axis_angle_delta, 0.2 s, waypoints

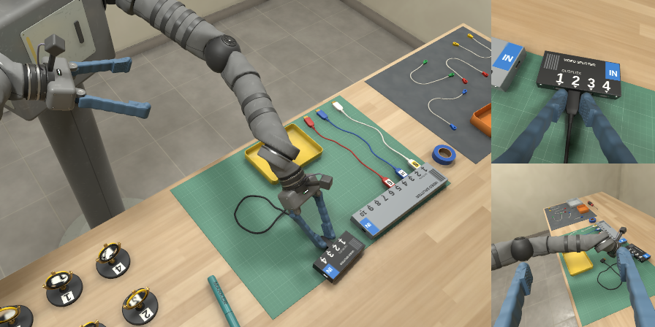R 422 -81 407, 52 77 -37, 83 -56 -2, 124. L 835 52 23, 68 -15 -72, -20 -98 2, 18. Camera 958 -537 1013, -32 54 -78, 84 54 2

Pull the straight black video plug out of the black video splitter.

right position: 0.0 0.0 0.0
left position: -0.6 0.2 0.1; rotation: -0.92 -0.40 -0.01 0.4; gripper: 0.0
